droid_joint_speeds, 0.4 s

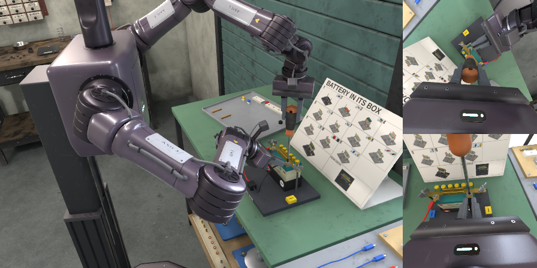R joints 66 37 -98 112 -18 -60 -76, 532 -11 138, 76 21 -62, 27 -96 0, 8. L joints 125 -5 -133 69 -58 49 -132, 567 2 296, 0 1 -100, -90 43 1, 31. Torso joints 838. Base. Camera 278 -887 814, 1 85 -52, 99 -7 -8

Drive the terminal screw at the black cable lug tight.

[0.00, 0.00, 0.00, 0.00, 0.00, 0.00, 0.00, 1.00, 0.17, -0.13, -0.34, 0.09, 0.59, 0.22, -1.32, 0.80, 0.000, 0.000, 0.000, 0.000]
